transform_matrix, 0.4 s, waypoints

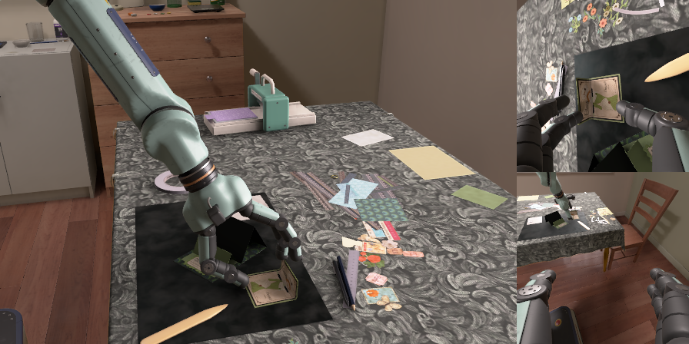R 472 16 238, 38 66 -65, 86 -50 -1, 152, tips 0 -92 177, 15 90 178, -15 90 178. L 552 703 36, 27 41 -87, -12 -88 -45, 67, tips 0 33 174, 15 -66 178, -15 -46 177. Camera 1233 421 549, -84 35 -41, 39 92 -1
right matrix: 0.330 0.865 0.378 0.472 0.556 -0.502 0.663 0.016 0.763 -0.008 -0.646 0.238; gripper: 0.152; thumb: 0.000 -0.092 0.177; index: 0.015 0.090 0.178; middle: -0.015 0.090 0.178
left matrix: 0.954 -0.123 0.273 0.552 -0.231 -0.882 0.410 0.703 0.190 -0.455 -0.870 0.036; gripper: 0.067; thumb: 0.000 0.033 0.174; index: 0.015 -0.066 0.178; middle: -0.015 -0.046 0.177

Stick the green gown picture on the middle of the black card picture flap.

right matrix: 0.331 0.865 0.377 0.474 0.557 -0.502 0.662 0.017 0.762 -0.009 -0.648 0.237
left matrix: 0.988 -0.102 0.115 0.557 -0.141 -0.899 0.415 0.702 0.061 -0.427 -0.902 0.026; gripper: 0.052; thumb: 0.000 0.029 0.173; middle: -0.015 -0.031 0.176
